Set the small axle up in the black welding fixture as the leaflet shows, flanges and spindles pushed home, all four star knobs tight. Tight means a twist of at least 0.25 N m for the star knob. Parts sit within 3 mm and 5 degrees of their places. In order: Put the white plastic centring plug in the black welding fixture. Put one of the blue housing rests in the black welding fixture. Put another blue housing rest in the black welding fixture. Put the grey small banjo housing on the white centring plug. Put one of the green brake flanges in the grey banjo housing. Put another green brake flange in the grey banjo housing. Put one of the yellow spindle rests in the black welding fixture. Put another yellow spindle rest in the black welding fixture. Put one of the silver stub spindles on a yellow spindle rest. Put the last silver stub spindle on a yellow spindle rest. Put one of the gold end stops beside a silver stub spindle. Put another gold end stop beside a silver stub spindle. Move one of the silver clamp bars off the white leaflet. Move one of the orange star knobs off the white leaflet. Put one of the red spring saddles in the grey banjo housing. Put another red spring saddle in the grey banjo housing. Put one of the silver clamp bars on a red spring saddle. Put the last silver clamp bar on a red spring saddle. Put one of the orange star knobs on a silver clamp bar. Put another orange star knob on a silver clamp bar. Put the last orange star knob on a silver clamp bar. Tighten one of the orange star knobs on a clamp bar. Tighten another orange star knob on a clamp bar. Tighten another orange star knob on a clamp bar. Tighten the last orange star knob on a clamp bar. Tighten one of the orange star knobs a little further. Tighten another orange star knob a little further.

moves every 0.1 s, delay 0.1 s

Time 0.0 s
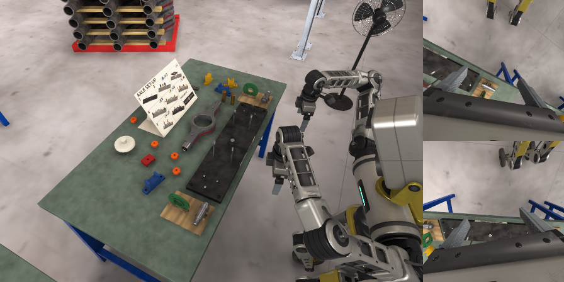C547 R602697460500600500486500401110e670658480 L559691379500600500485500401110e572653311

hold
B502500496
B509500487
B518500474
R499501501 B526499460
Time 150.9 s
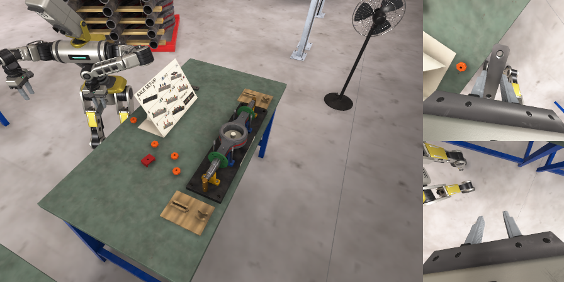C547 R266707516500600500498500400041e206673549 L347733525500600500400500504030e417663539

B501500447
B501500452
B501500457
B501500462
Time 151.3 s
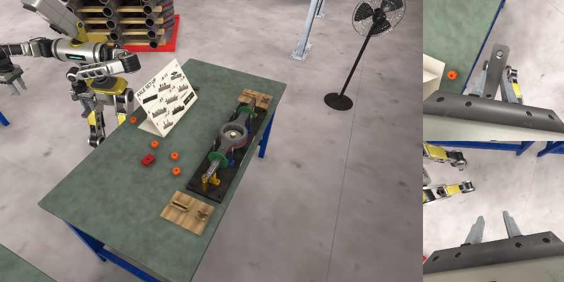C547 R252707525500600500481500402041e198673568 L333733521500600500402500521030e404663523

L501499500 B500500467
R501500499 B500500473
B500500480
B501500486
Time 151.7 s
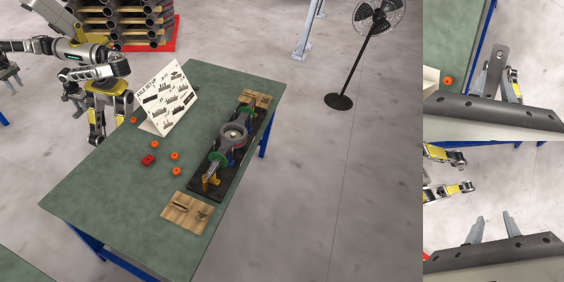C547 R244707532500600500471500404041e194673580 L324733519500600500405500531030e395664514

B500500491
B499500497
L501498501 B493500500
B482500500
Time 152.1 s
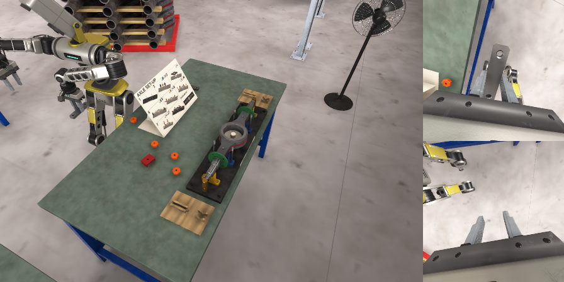C547 R242707534500600500468500405041e194673584 L322733519500600500406500534030e392664512

B470500498
B460500498
L500498501 B452500498
B445500497
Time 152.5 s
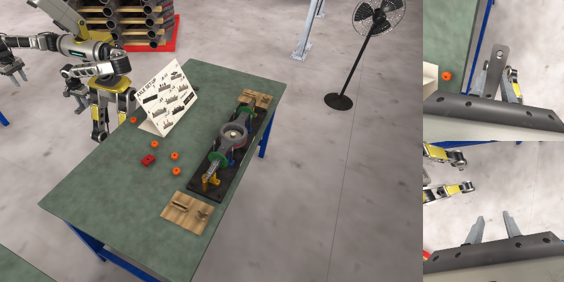C547 R246707548500600500468500405041e200673601 L326733533500600500406500534030e398664528

B440500497
B436500497
B435500497
B435500497
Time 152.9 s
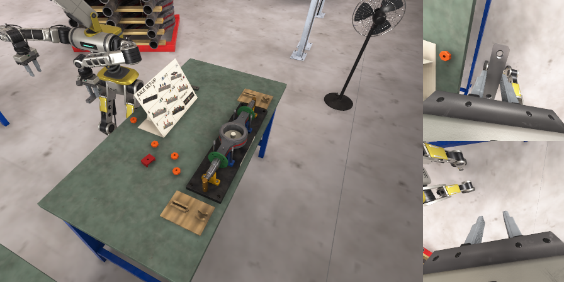C547 R254707571500600500467500405041e206673621 L334733555500600500406500535030e404664547

B438500498
B443501498
B450501498
B457500498
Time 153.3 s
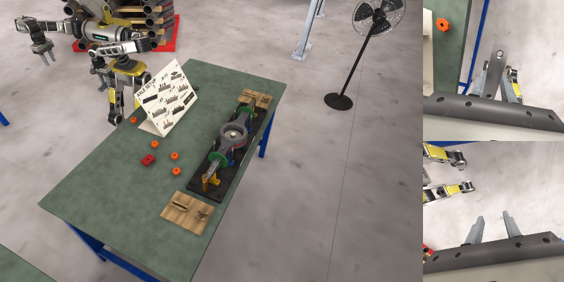C547 R264707600500600500466500406041e218673653 L344733583500600499406500535030e415664577

B466500498
B477500499
B488500499
B497500502
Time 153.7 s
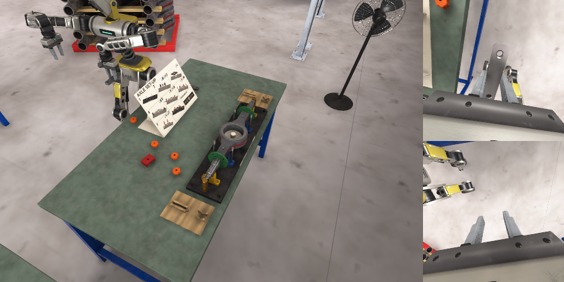C547 R268707613500600500466500406041e221673663 L348733596500600499407500536030e418664586

B501500511
B501500523
B500500534
R501499500 L501499501 B499500544
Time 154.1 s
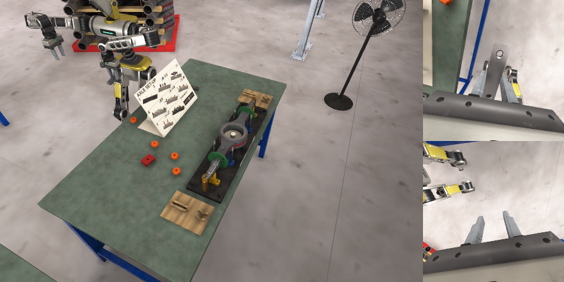C547 R271707610500600500469500405041e222673659 L351733596500600500405500533030e422664589

B499500554
R501500500 L501499500 B499500562
R501500500 L501499500500499500500 B499500568
B499500573
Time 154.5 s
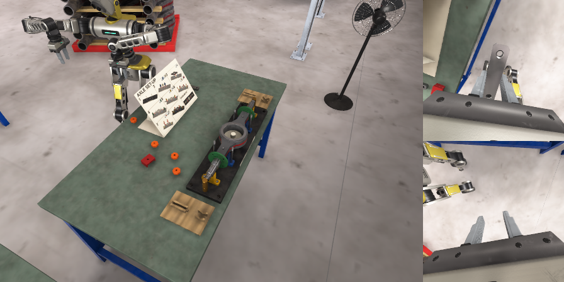C547 R284707599500600500485500401041e228672640 L365733598500600500401500517030e436664603

B499500576
B500500576
B500500575
R500500500 L500498500 B499500572
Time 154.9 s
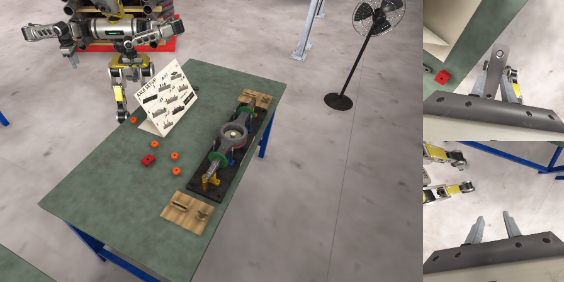C547 R305707588499600500508500400041e241672615 L385733605500600499400500493030e452664626

B499500568
B500500561
B500500553
B500500544
